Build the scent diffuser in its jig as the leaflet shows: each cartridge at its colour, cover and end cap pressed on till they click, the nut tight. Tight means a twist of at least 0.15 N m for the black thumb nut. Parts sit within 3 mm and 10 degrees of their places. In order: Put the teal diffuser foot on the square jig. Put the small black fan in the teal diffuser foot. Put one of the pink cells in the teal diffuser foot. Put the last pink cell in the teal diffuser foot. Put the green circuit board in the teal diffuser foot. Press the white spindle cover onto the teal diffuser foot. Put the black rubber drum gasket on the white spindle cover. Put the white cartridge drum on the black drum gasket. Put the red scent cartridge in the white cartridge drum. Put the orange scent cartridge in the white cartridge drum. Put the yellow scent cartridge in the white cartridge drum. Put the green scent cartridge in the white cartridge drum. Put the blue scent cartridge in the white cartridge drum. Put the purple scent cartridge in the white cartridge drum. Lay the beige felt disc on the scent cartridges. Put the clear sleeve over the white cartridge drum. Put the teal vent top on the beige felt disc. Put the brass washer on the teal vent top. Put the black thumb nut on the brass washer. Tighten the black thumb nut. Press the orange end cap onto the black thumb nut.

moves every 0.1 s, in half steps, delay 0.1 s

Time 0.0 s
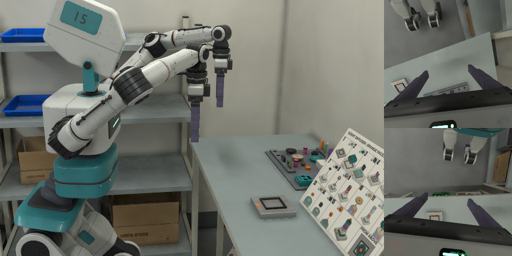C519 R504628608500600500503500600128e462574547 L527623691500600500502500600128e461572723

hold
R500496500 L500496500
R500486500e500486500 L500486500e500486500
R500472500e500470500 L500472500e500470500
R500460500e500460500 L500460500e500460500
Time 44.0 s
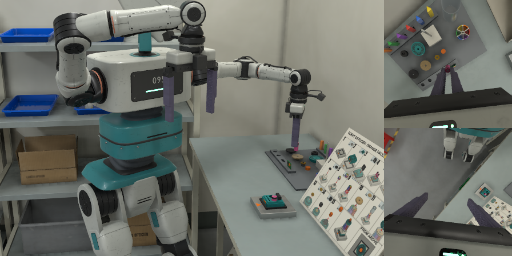C519 R500593544500600500577500563128e427539536 L600657668500600500469500405015e557594727

L446490392500510500500
L447492390498510502500
L449492388498510502500
L449492388498510502500
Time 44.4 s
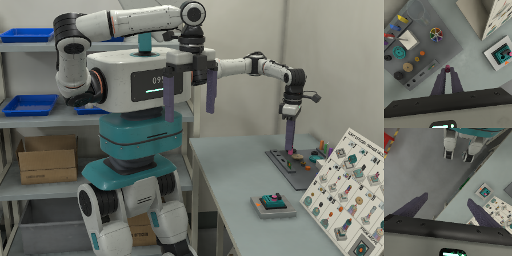C519 R500593544500600500577500563128e427539536 L589655643500600501461501408015e570587713

L447490388498512502500e548462404
L447490388498512500500e540460399
L449490390498510500500e531462393
L450494392498508500500e521468390
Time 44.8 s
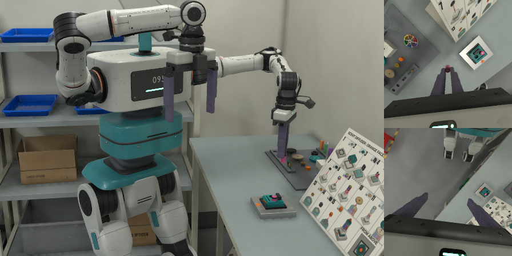C519 R500593544500600500577500563128e427539536 L579653621500600501454501411015e578580696

L453504399498508500500e513476393
L460520412498508502500
L472544440498506502500
L486560468498504500500
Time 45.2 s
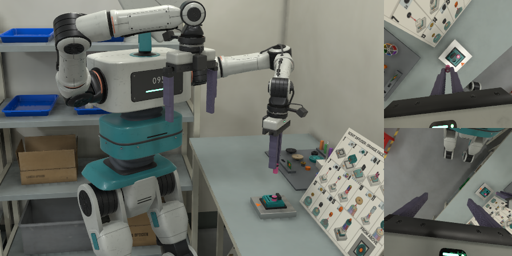C519 R500593544500600500577500563128e427539536 L568654599500600501449501414015e581575672

L498554488
L500536498
L500518500
hold
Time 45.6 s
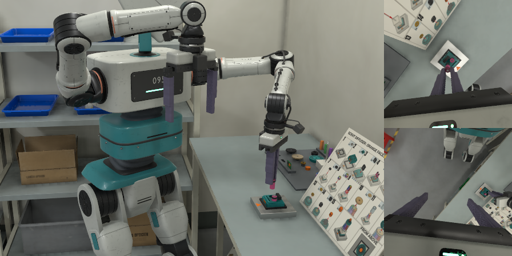C519 R500593544500600500577500563128e427539536 L566665595500600500447500415015e582580666

hold
hold
hold
L502516500
L502532500
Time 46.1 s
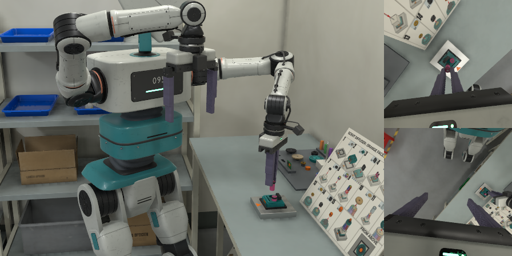C519 R500593544500600500577500563128e427539536 L567666595500600500447500415015e582580666

L500536500e501506496
L500532500
L500528500
L500526502
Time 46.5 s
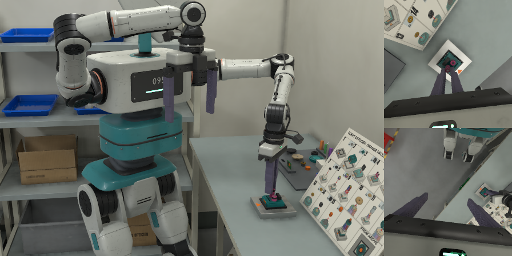C519 R500593544500600500577500563128e427539536 L567674595500600500447500415015e582582664

L500516502
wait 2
L500502500500500500510
L500502500500500500506
hold
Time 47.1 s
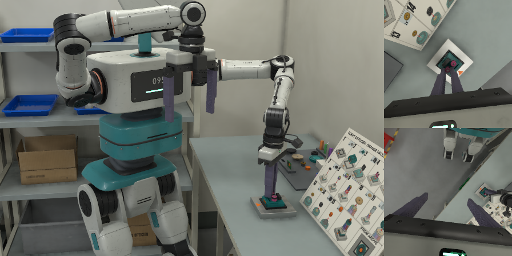C519 R500593544500600500577500563128e427539536 L567676595501600500447501415015e582583664

hold
hold
hold
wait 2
L500482500
